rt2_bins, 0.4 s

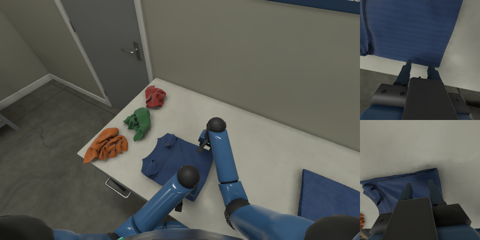R 508 -137 901, 9 6 -99, -49 -86 -9, 44. L 301 -19 899, 8 5 -100, -50 -87 -8, 44. Base. Head 0 52. Camera 105 0 1654, 62 0 -79, 0 -100 0

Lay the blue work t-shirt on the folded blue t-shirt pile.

0 113 99 114 139 130 128 137 113 99 113 141 130 129 136 128 128 128 128 128
